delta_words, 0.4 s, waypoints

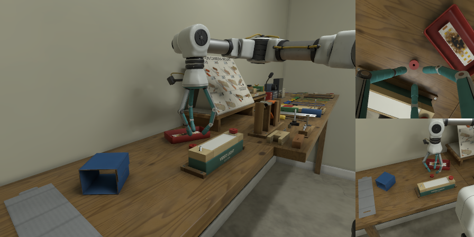R 55 191 633, 1 100 0, 74 0 67, 39, tips 0 -26 200, 22 13 200, -23 13 200. Camera 256, -1 22 97, 100 3 0

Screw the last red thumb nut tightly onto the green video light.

R left 10 down 25 away 3 ccw 27 close 1t500500500i501500499m500500500
